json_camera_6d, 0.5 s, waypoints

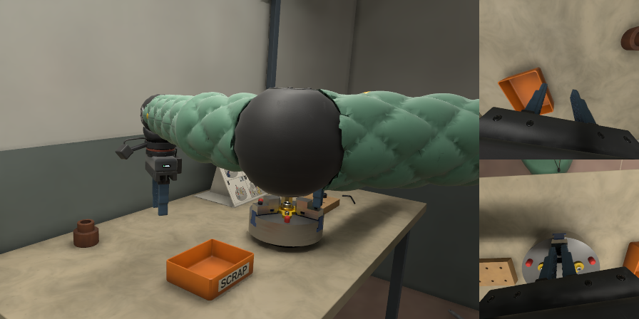R 209 114 1065, -4 98 21, -43 17 -89, 10. L -181 106 903, -5 98 21, -41 -21 89, 46. Base. Camera 451, 5 -98 -21
{"right": {"position": [0.209, 0.114, 1.065], "rotation": [0.903, 0.128, -0.409, -0.427, 0.172, -0.888], "gripper": 0.010}, "left": {"position": [-0.181, 0.106, 0.903], "rotation": [-0.912, 0.037, -0.408, -0.406, -0.211, 0.889], "gripper": 0.046}, "base": [0.000, 0.000, 0.000]}

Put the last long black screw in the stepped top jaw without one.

{"right": {"position": [0.206, 0.115, 1.062], "rotation": [0.005, 0.215, -0.977, -0.999, -0.045, -0.015], "gripper": 0.000}, "left": {"position": [-0.181, 0.106, 0.903], "rotation": [-0.912, 0.037, -0.408, -0.406, -0.212, 0.889], "gripper": 0.046}, "base": [0.000, 0.000, 0.000]}
